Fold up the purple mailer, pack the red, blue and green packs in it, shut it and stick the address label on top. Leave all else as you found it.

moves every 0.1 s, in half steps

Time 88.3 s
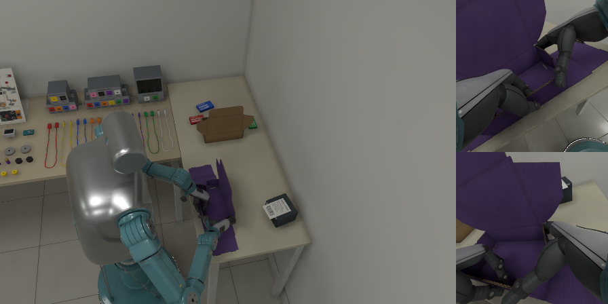C551 R503881468467551580594522524096t522465609i523627610m504625612e476837355 L484884477492596472405484474000t515460624i519448625m505447625e407860522

Rt493503502i498493505
hold
hold
R490520504t491505503i497492505 Lt502486495i501508497m500504498
R491520505t490505503m499499500 Lt501500500i500501500m500501500
Rt489506503 Lt500501500i500499500m500499500
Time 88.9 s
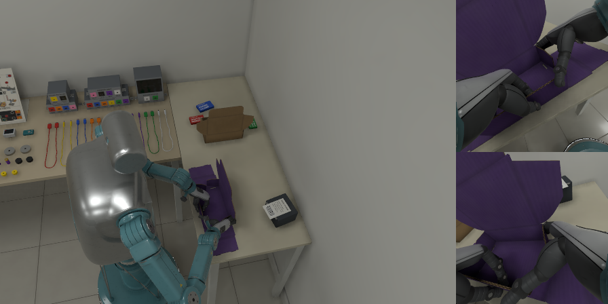C551 R504881468467551579594523524096t522465609i522626611m504625612e476837355 L484884477492596472405485474000t515462625i520447625m504447625e407860522

R492520503t488506504i497492504m499500500 L503496499t500501500i499498500m500498500
Rt487507504 L501478498t500500499i499497500m500497500e518494514
Rt486508504m500501500 L500456500t501501499i499497500m500496500e533486529
Rt485508504 L496436509t501508499i500491500m500491500e540480534
Rt484509505i498495503 L494428519497500501500t501516499i501486500m500487500e532480528
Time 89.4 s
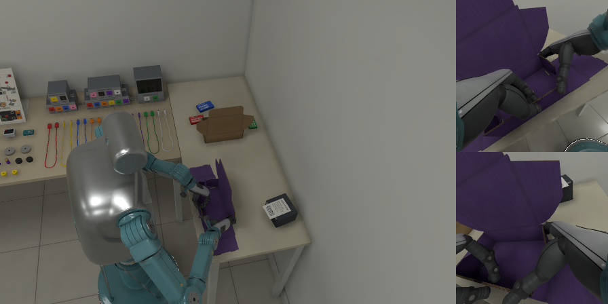C551 R504881468466551579594524524096t520466609i521623612m504625612e477837356 L484874478493596471405485474011t515467624i519441625m504440625e413858527

Rt483509505i498496503 L493438543489502495500t500518500i502483500m500484500
Rt482510504i498496502 L494456567479502489500t500513501i502486501m500486501
Rt481510504 L495480591470502483500i502491500
Rt481510504 L498496603464500478500i501496500
Ri499496503 L502504609462496476500
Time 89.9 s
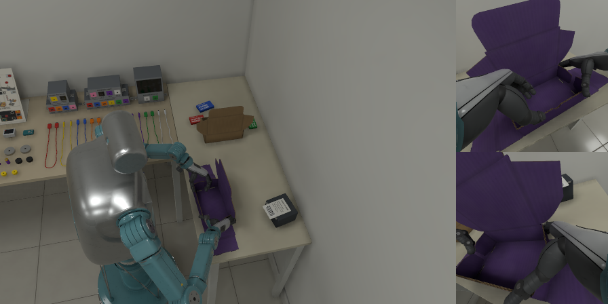C551 R504881468466551579594525524096t518466610i520624611m504626612e477836356 L483866497505586450403492478044t515483625i521424625m504424625e400855541

L507506609463488474500
Ri499497503 L509508608465480475500
Rt483511504 L512512607465472475500
L514514603465468475500
Ri499495503 L510520602467464475500
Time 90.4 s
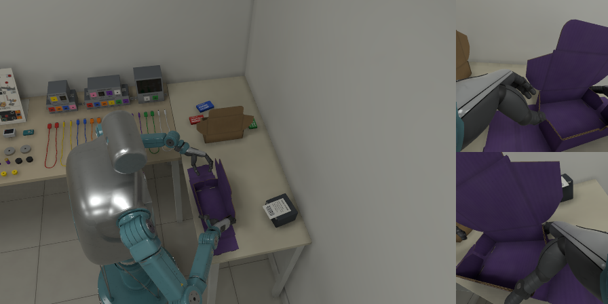C551 R503880468466551579594525524096t517466610i521626611m504626612e477836356 L487868521531566431408503461044t515483625i521424625m504423625e378851549

L504524601475458477500
Rt483512505i500494503 L497530601485454479500
L494534599491450479500
L490538598491450479500
L489540595491450481500
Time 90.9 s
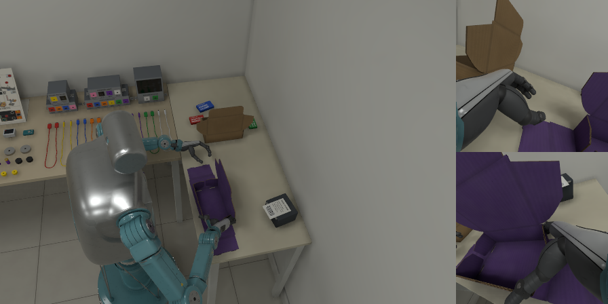C551 R503880468465551579593526524096t517467610i522625611m504626612e477836356 L487875551572544446436512424044t515483625i521424625m504423625e367853541

L489538589492452482500
L495524554496468490500
L499510519
L502502501
Ri498496502 L501502498500500500500
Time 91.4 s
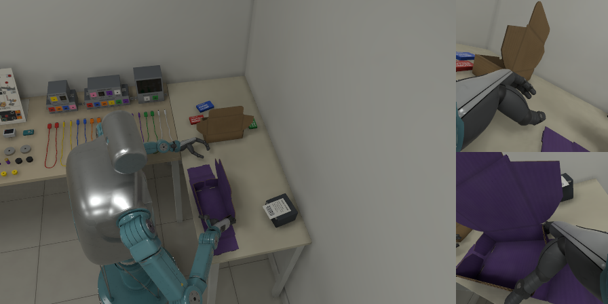C551 R503880468465551579593526524096t517467610i522625611m504626612e478836356 L486879561583538460452514413044t515483625i521424625m504423625e367855535

hold
hold
R490520498504500484500 L503500499
R488514497505500478500e464526494 L503502499
R486512496506500474500e456530492 L504516502
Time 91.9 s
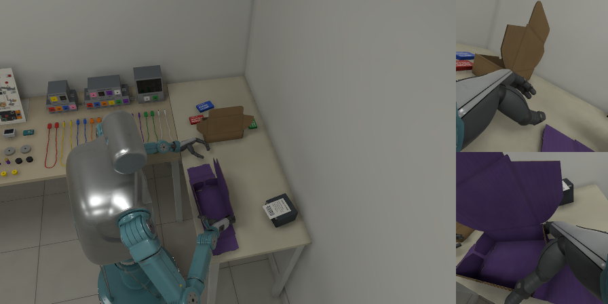C551 R503879468468552580595519525096t517467610i521625611m504626612e476837355 L486880561583537459452514413044t515483625i521424625m504423625e367856535

R486514496507502473500e450534495 L502534505500498500500
R488512497509502473500e446534495 L501542509
R491514496508500475500e447534497 L499540508500498500500
R493518497i499496503 L499526508500498500500
R496520498503502488500
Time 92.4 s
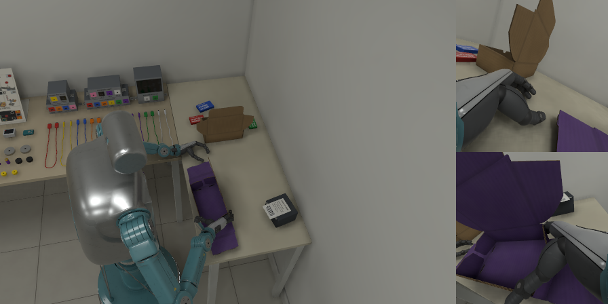C551 R501877467475551582596506526096t517467610i521626610m504626612e469840353 L486888563584537461453514413044t515483625i521424625m504423625e368850547

hold
Ri500495504
Rt483512505m501500500
Ri499494504 L506502485
Ri499493504 L513502462
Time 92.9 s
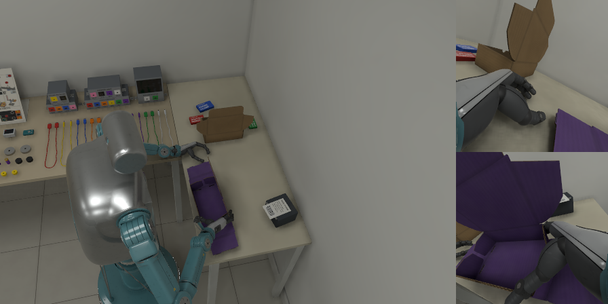C551 R501877467476551582597506525096t517467610i522627610m505626612e469841353 L486888560584537461453514413044t515483625i521424625m504423625e369851546

R502524501500500496500 L513500447497500501500
R504530502497500503500i499493504m499500500 L501498446491500505500
R506532502496500509500 L483494452486500507500
R506534502495500511500 L470488457483500510500
R506534502495500511500i498494504 L470476462486502507500e477500445
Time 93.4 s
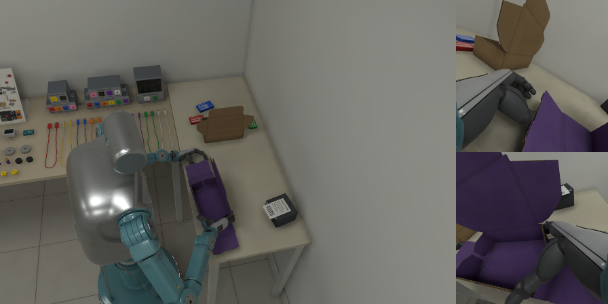C551 R502879468469551580595517526096t517466609i523625611m504626612e474838354 L483886548582538457453502412043t515482625i521424625m504423625e369861517

R506534500494502510500 L483464458496504500500t501502500e469492485
R504532500495502507500i497494503 L498460458508512492500e466484536
R503528499497502501500 L506464464516520487500e468474587
Rm500499500 L509472469522528483500t502504500e477452640
Rt483514506i497493503 L507478473524534480500
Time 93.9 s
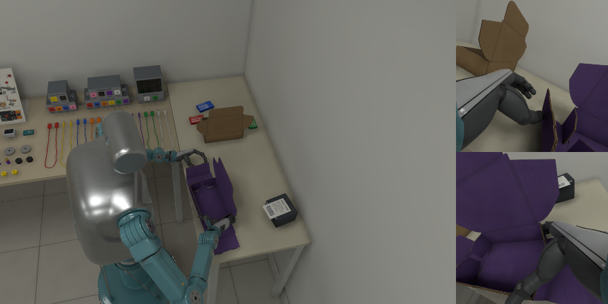C551 R503880469465551579593526525096t517465608i522625611m504626612e478835356 L483877538578536448440517422041t513480624i521424625m504423625e361855530

Ri497494504 L505482478526536478500t503506500
Rt483515507i497494504 L504486484529536477500t504506501
L504486486530538475500
L504488484531540476500t504504501
L506488481532542476500
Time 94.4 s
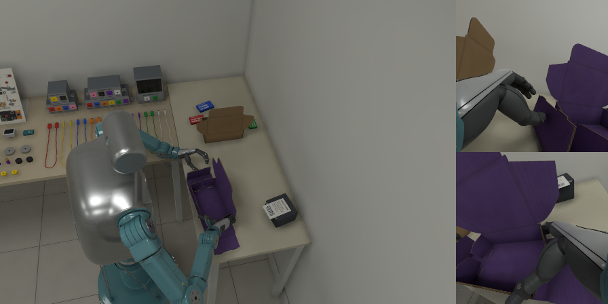C551 R503880469465551579593526525096t517465609i521624612m504626612e478835356 L483873534567536435427546450045t515484624i521424625m504423625e373835565

Rt483515507i498495502 L507490477532542476500
Ri498496502 L507492477530540475500
Rt483515507 L509494478530540475500
Rt483515507 L509494478532540476500t501500500
Ri499497502 L510496476532540476500
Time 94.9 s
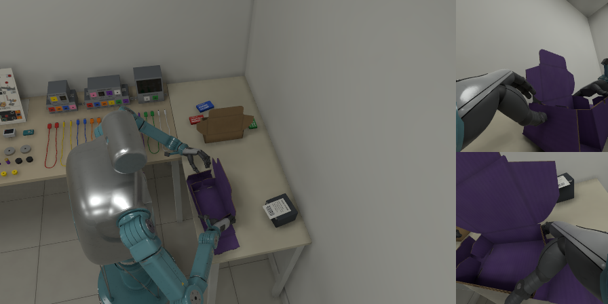C551 R503880469465551579593526525096t517466610i520624612m504626612e478835356 L484871528547544424431572499047t517485625i521424625m504423625e387830571

L511496474532540476500t500499500
Rt483515506i499498501 L511496474532540476500t500498500
L510498476532540474500
L511500474530540474500t499497500
Rt483515506i500498501 L511500472530540475500
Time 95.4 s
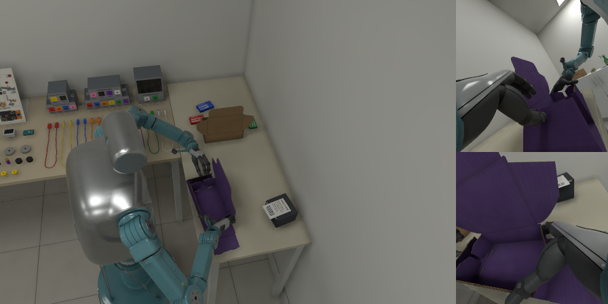C551 R503880468465551579593526525096t517467610i520624611m504626612e478835356 L486871521531557424456579542046t517484625i521424625m504423625e401828571

L513502469532540476500t498497499
L514504467533536479500t498497499
Rm500500501 L513504464534526490500
Rt482514506i500499501 L513504464536514502500
L512504460539504510500t499499500
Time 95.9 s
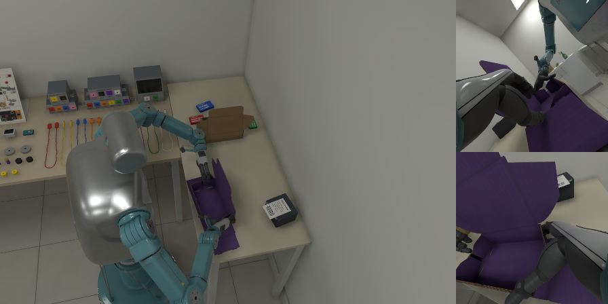C551 R503880468465551579593527525096t517468610i521625611m504627612e479835356 L488872513519577439476564573044t515483624i521424625m504423625e413823570

L513504462535500510500
Rm500499500 L509502478521500507500
hold
Ri501499501
Rm500499500 Lt500501501
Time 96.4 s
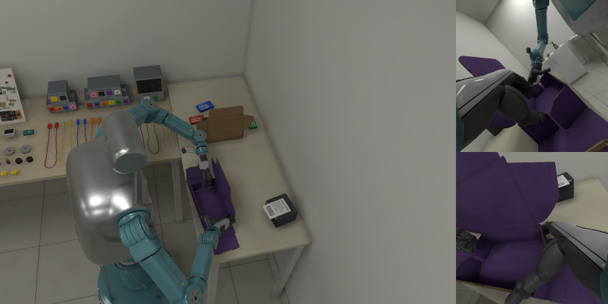C551 R503880468465551579593527525096t517468610i521625611m504626612e478835356 L489873509516585450474553581043t514481624i521424625m504423625e416818572

hold
hold
Lt501501500
Rt482513505
Ri500498501 L495490507496496498500
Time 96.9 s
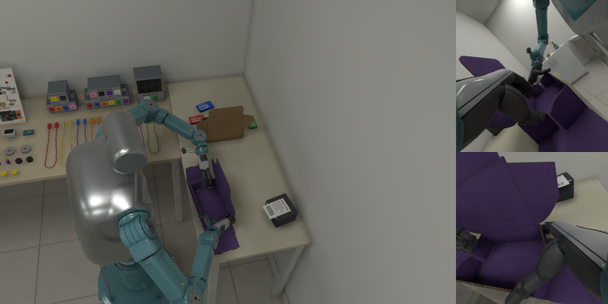C551 R503880468465551579593527525096t517468610i521625611m504626612e478835356 L489873509516585449474553581044t515483625i521424625m504423625e416818572

L486474514492488499500
L478464521478480500500
L478464526462474502500
Rm499499500 L480470526454472502500
L483476525450470501500
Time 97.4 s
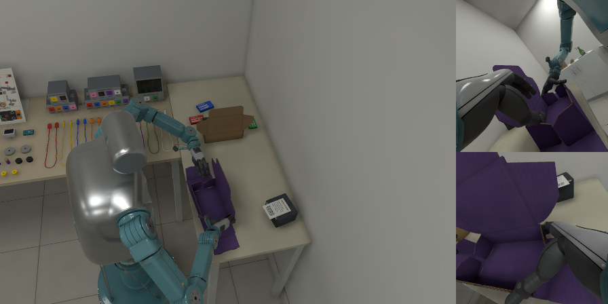C551 R503880468465551579593527525096t517467610i521625611m504626612e478835356 L484863514528569433459572556044t515483625i521424625m504423625e402820575

Ri500499500 L484482528455466505500
L487490531460464514500
L489496532464462520500
R499524497m500498501 L492502536465460522500
Ri500500501 L492506536467460523500
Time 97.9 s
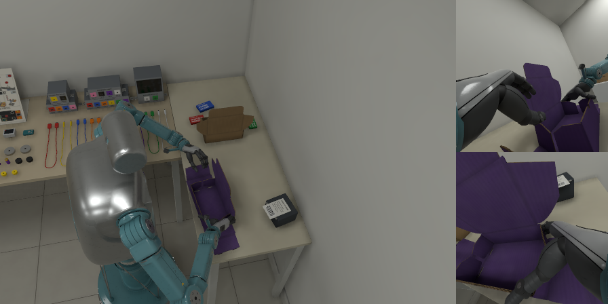C551 R503880468465551579593527525096t517467610i521625611m504626612e478835356 L482861522545549425437577512044t515483625i521424625m504423625e387824574

L492506536467460523500
Rt481512505 L493508538467458523500
Ri499499501 L492510540467458523500
L494512541467460523500
L494514541467460523500
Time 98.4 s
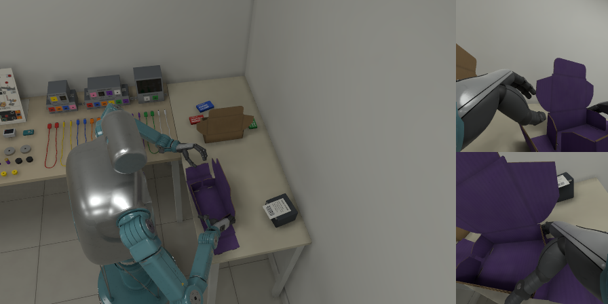C551 R503881468465551579593526525096t517466610i521626611m504626612e478835356 L480862533562538432426558466044t515483625i521424625m504423625e373826571

L497516540467460523500
Rt481514506i500498501 L497518540467460523500e452530465
L497522544467458523500e450542449
L497528549468458526500e448568418
R499520497503500488500t481515506 L498526542473466519500e466554432
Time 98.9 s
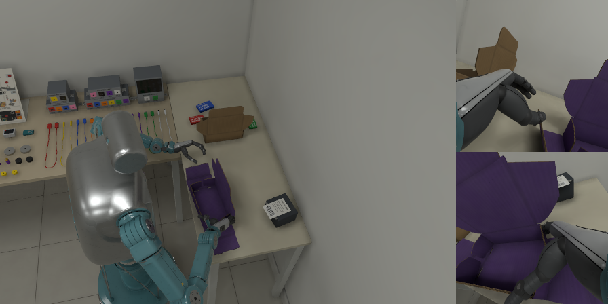C551 R503881468465551579593526525096t517466609i521626611m504626612e478836356 L479868545577535446437527427044t515483625i521424625m504423625e361836559

R497518497504500486500i500498500m499499501 L500524530479476513500e492514482
R495518496502502484500 L506524526485480511500e514488519
R495518496503502482500 L507528525486480512500e517488522
R495516496506500481500i500499501 L513538521490478509500e519510501
R495514496507500477500m499497501 L523556518498474506500e527540472
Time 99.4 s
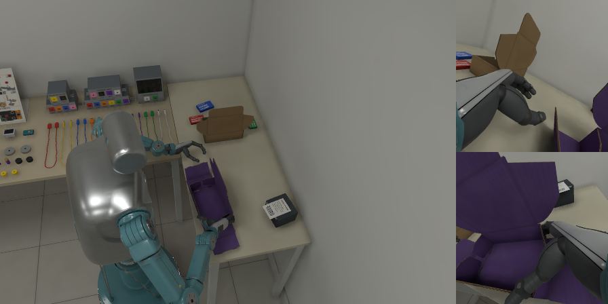C551 R502879468468551580595518526096t517467610i521625610m504627612e475837355 L481875551583536457450513414044t515483625i521424625m504423625e362838558

R493512495509502473500 L528568505503478503500
R493512495508502471500m500497501 L525570491504486502500
R495514496506502476500t481514506 L516554487
L508530492
R503520499503502488500
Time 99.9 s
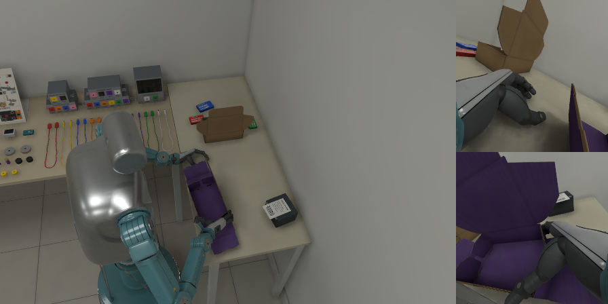C551 R500877467475551582596507526096t517467610i521625611m504626612e469840353 L486888550586537465458514410044t515483625i521424625m504423625e368849547

hold
hold
L508500486
L512500470
Ri500499502 L516500461
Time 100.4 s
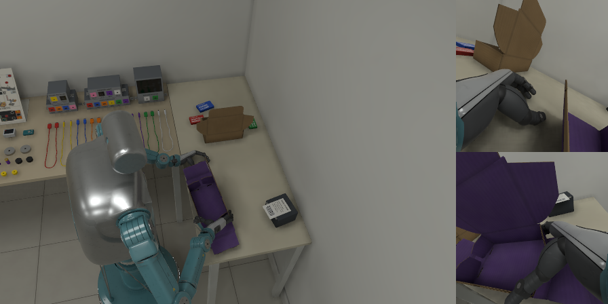C551 R500877467475550583596506526096t517467610i521625611m504626612e468841353 L487888546586537465458514410044t515483625i521424625m504423625e369850547

R504522500501500492500 L518500462
R506526502498500499500m500497501 L517502464
R509530504494502504500 L515502465
R510532502492502508500i500497502 L509502478
R510534502494500508500i500496502 L506500492
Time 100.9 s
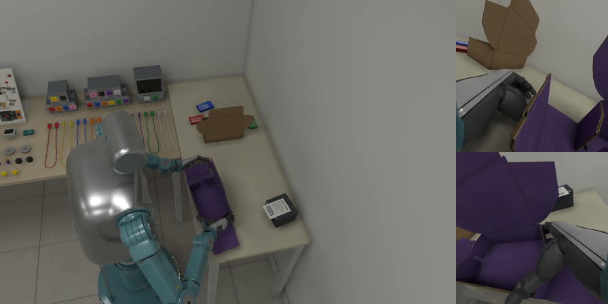C551 R502879468470551581595516525096t517467610i521627611m504626612e472839354 L490888539586537466458514410042t514481624i521424625m504423625e371853543

R509534504494500510500
R508534501494500508500i500496502e519496512
R504530500497500503500i500496502 Lt502503500
Lt503503500
hold
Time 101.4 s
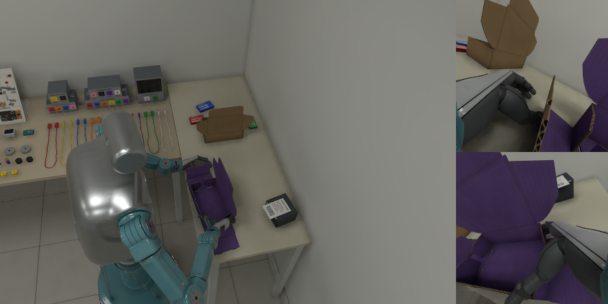C551 R503881468465550579593526525096t517466609i522626611m505626612e479835356 L490888539586537466458514410042t513481624i521424625m504423625e372853543

Ri499496502 Lt504504500
Rt481516507m499498501
Rt481513505i499499500m499500499 L501498492
Ri499500499m499501498 L502496484497500501500t504504501
L501490477490500504500t505505501
Ri499499500m499500499 L498484473479500509500
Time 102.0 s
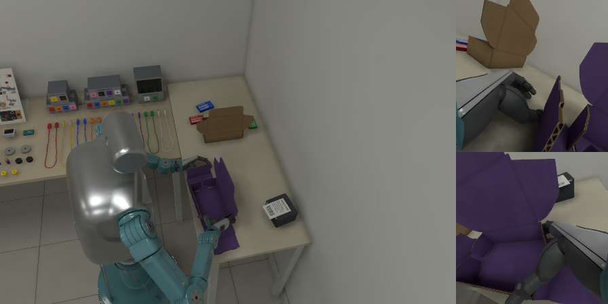C551 R503881469465550579593526525096t517465609i522628608m504628610e479835356 L490886537586537464458510410039t515477624i521424625m504423625e371853544

Rt481513505 L497480471482506508500t504510501
Rm499499500 L498478473499518497500t503510500
Ri498496503 L499476476516526487500t502510500
Ri499497503 L501476481523530481500
Rt481515507 L502478484523528481500t501505500e487512473
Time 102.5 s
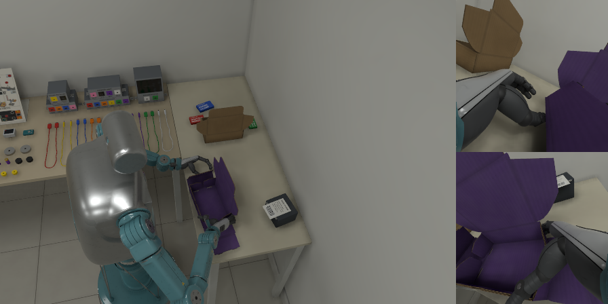C551 R503881468465551579593526525096t516464607i521628609m504628610e479835356 L489880531580535451443519420047t516486624i521424625m504423625e370851546

Rt493507505i499500500m500501500 L501488487521526485500t501503500e497504492
Rt497506504i500499500m500500501 L500492489520524489500t501502500e511484531
Rt498505504 L503492488521524487500t501501500e529464566
L504486484525530482500t501500501
L502484484529536477500
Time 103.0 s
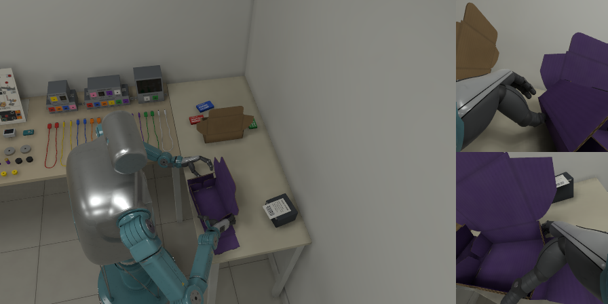C551 R503882468465551579593525525096t523464607i521627608m504628610e479835356 L489877527571536440430542442047t515485624i521424625m504423625e374845556

L501482483531540478500t502500501
L500484480531540478500t502499500
L500486480531540478500
L498488480532540476500
L498488478532540476500t503499500
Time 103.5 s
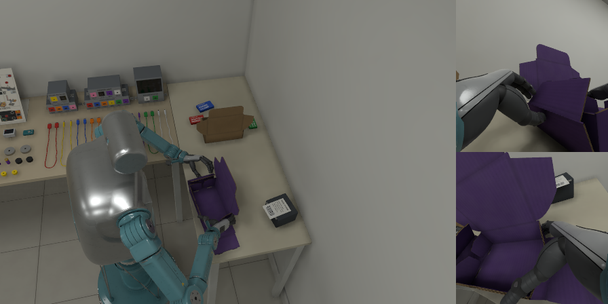C551 R503882468465551579594525525096t523464607i521627608m504628610e478835356 L488874521556542428429568485046t514484625i521424625m504423625e387834568

L498490478533540479500
L500490478533540479500t503498500
Rt492505504 L500490478533540477500
L498492480532540476500
L496494479531540478500
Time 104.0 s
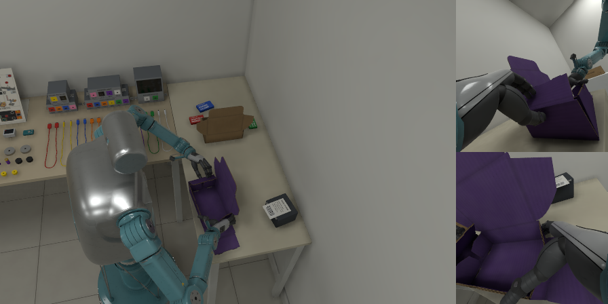C551 R503882468465551579594525525096t524464607i521627608m504628610e478835356 L487872516539554425447579530045t515484625i521424625m504423625e399828571

L496494479531540478500t503498499
L498496480533538479500
L500498478536534487500t502497499
L503500477543526496500
L504502476547518507500t501498500
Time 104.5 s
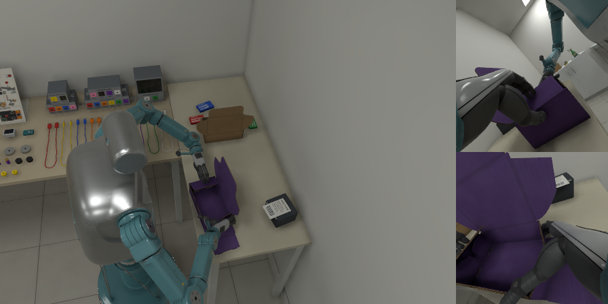C551 R503882468465551579593525525096t524464607i521627608m504628610e478835356 L486872511525574437470567568044t517482624i521424625m504423625e410821573

L505504478546512510500
L505504489529506508500t500499501
hold
L500502500
Lt499499500m499501500
Lt499500500
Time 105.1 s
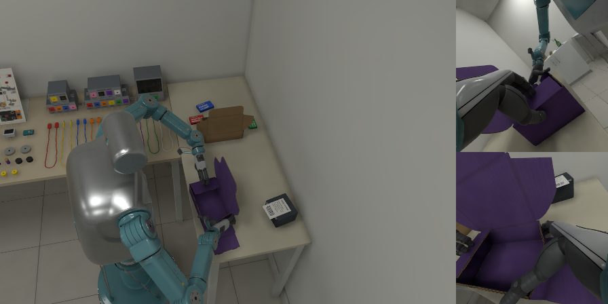C551 R503882468465551579593525525096t524464607i521627608m504628610e478835356 L486873509519585450470553579043t517482625i521424625m504423625e414813575

L502504496509498504500t499500500
L501510492522498509500t499500500
L503516488530498512500t499500500
L503518488531498513500t499500500m501500500
L501520492530498512500
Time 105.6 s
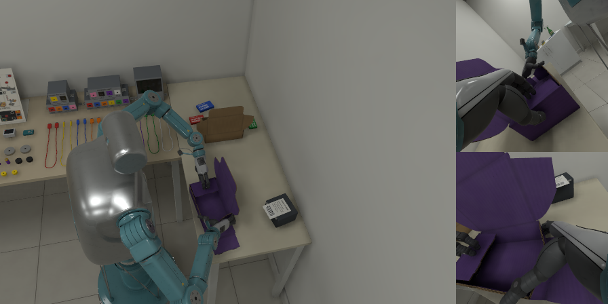C551 R503882468465551579594525525096t524464607i521627608m504628610e478835356 L486876508513594467466535587044t515483625i521424625m504424625e420805575

L503520493528500511500
L502518496520500508500
hold
hold
hold
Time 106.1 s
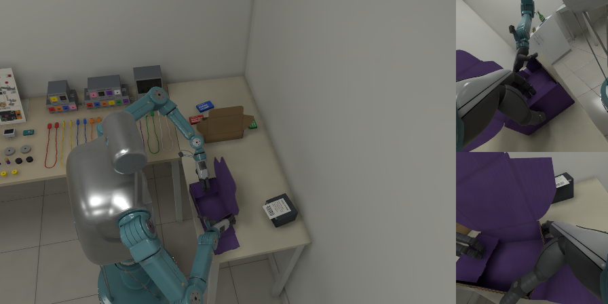C551 R503882468465551579594525525096t524464607i521627608m504628610e478835356 L486879507508598481463521591044t515483625i521424625m504423625e427798572

L500504500t500499500
Rt492508505i500498501m500498500 L500510500504500502500t500494500i500505500
Rt492512508i500495503m500496501 L499518502509500504500
Rt492515509i500493504m500496501 L501520503511502505500t500499500i500501500
Rt492516510m500496502 L502520501511500505500t501494499i500503500m500502500
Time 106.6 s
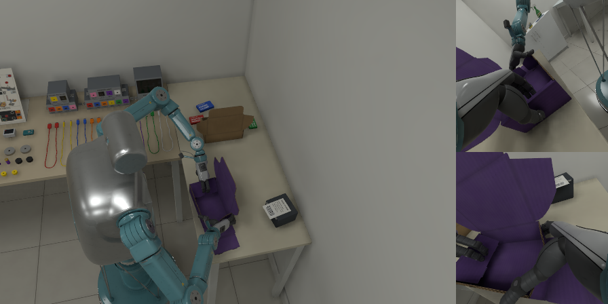C551 R503882468465551579594525525096t524466608i521624610m504626611e478835356 L486882508506599487464514592040t515480625i521426625m504424625e430796571

R497514501i500494503 L500518500513500505500i500502499m500502499
L499516502513500505500t501493499i500505499m500504499
Ri500496503 L499514502512500507500t500494499i500505499
L500514500513500505500t500494499m500503500
Rt491511507 L500514500513500505500t500493499i500505500m500503500
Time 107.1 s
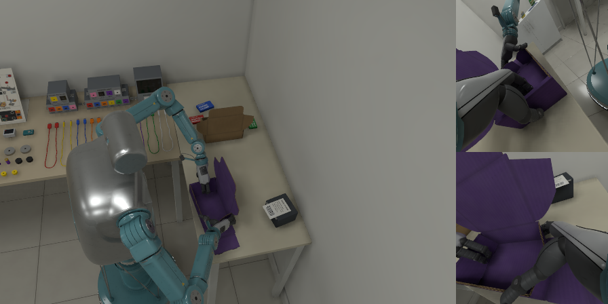C551 R503881468465550579593525525096t525468610i521624611m504626611e479835356 L486885508501600497463503593032t515475624i521430625m504428625e437791566

Rt491510506i500496502 L500512500513500505500t500492499i500505500
Ri500497502 L501508503509500504500t501491498i500505499m500503499
Rt491508505i500498502m500498501 Lt501490498i500506499m500503500
Lt501489498i500506499m500504500
Rt491507504i500498501 L501502498496500498500t501489498i500507499m500503500
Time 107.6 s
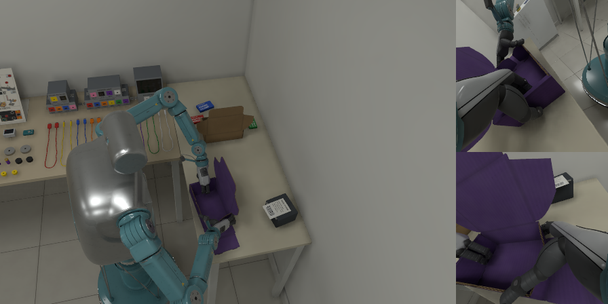C551 R503882468465550579593525525096t525467610i521625611m504626611e479835356 L486886509499600503463496593024t515472624i521433625m505432625e441787563

L499498502483502493500t501487497i499509498m500504499
Rt491506504i500498501 L498496506468502489500t501485496i499509498m500505499
L496494509459500485500t501483495i499509498
L497494512458500482500t501482495i500509498m500504499
L497494512458500482500t502481495i500510497m500504499
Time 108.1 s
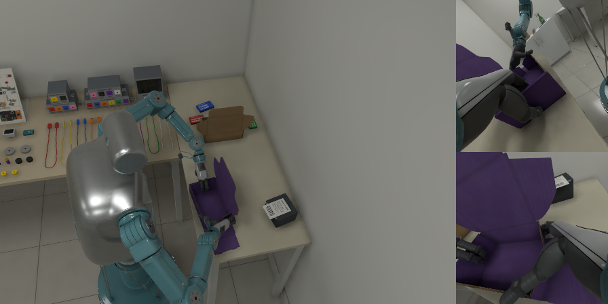C551 R503882468466551579594525525096t525466610i521625610m504626611e478835356 L485885510509596475465527590020t515470624i521435625m504434625e425805572

L497492512458498482500t502481494i500512496m500505498
L497492512459498483500t502480494i499513496m500506498
L499492513461500484500t502479493i499514495m500507497
L501494509474500489500t502479493i499515495m500508497
Lt502478493i499516495
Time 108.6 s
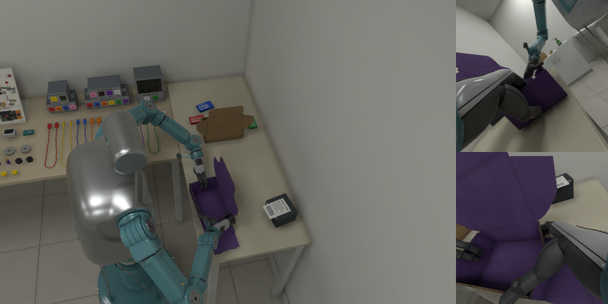C551 R503882468466551579594524525096t525465609i521625610m504626611e478836356 L485884511520584449469555578020t515469624i521435625m504434625e413820572

Lt503478492i499517494m500509496
Rt491507505i500499501m500499501 L500498500500500500500t503477492i500518494m500510496
L501500498509500504500t503476491i500519493
L502504496522500509500
R498514499 L502504494528500512500
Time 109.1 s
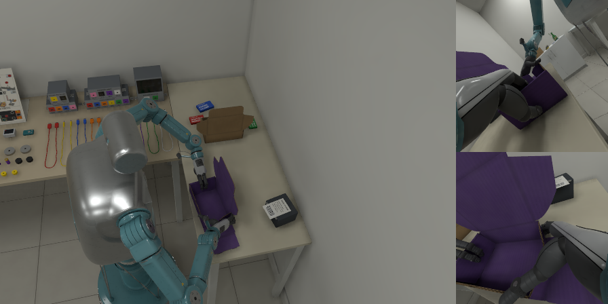C551 R503882468466551579594524525096t526466609i521625610m505626612e478836356 L485884511516589458467545583019t515469624i522436625m504435625e414817573

Rt490507504 L502504496530500512500
Rt490506504i500499501 L502506496531500513500t503474490i499516494
L501510498530500512500
L500510500520500508500
hold
